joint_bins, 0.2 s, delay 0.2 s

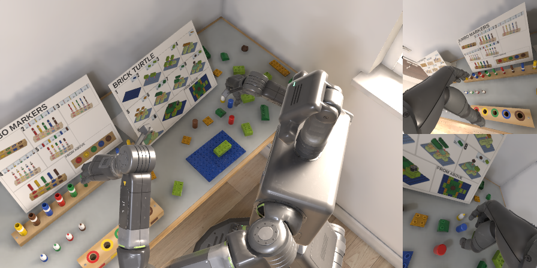R joints -29 24 23 130 6 -80 47, 259 -441 77, 0 1 -100, 67 -74 -1, 31, tips 15 15 124, 15 78 126, 6 43 74, -10 40 66, -22 39 60. L joints 66 33 -48 117 45 -107 57, 469 136 336, 0 0 -100, -100 0 0, 96, tips 15 12 123, 21 -106 124, 4 -106 125, -13 -107 122, -28 -104 102. Torso joints 371. Base. Camera 92 596 1455, 14 -51 -85, -95 -32 4

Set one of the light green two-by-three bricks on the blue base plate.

141 138 140 97 135 132 125 82 128 128 128 128 128 128 128 128 128 128 128 128 128 128 128 128 128 128 128 128 128 128 255 128 128 128 128 128 128 128 128 128 128 128 128 128 128 128 128 128 128 128
